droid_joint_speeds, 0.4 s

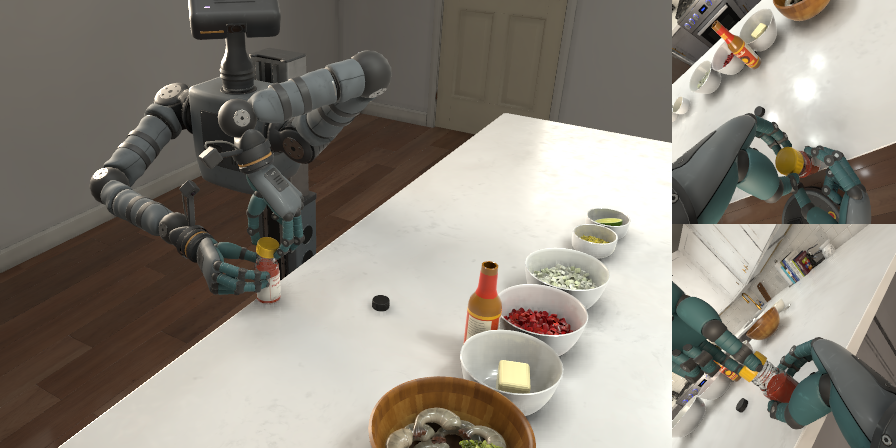R joints 67 -2 -86 81 -131 9 -79, 373 315 59, -44 88 -17, 89 45 1, 37, tips 15 20 124, 24 72 125, 6 71 125, -10 43 56, -22 42 51. L joints -16 133 23 109 112 -93 130, 368 323 115, 4 -24 -97, 14 -96 24, 32, tips 15 -24 124, 24 -71 125, 6 -70 125, -10 -42 56, -22 -42 51. Torso joints 663. Camera 1147 967 684, -74 -48 -47, -54 84 0

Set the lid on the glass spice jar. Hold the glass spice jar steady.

[0.00, 0.00, 0.00, 0.00, 0.00, 0.00, 0.00, 0.77, 0.000, 0.000, 0.000, 0.000, 0.000, 0.000, 0.000, 0.000, 0.000, 0.000, 0.000, 0.000, 0.000, 0.000, 0.000, -0.08, 0.14, 0.04, 0.02, 0.01, 0.00, 0.09, 0.82, 0.000, 0.000, 0.000, 0.000, 0.000, 0.000, 0.000, 0.000, 0.000, 0.000, 0.000, 0.000, 0.000, 0.000, 0.000, 0.000]
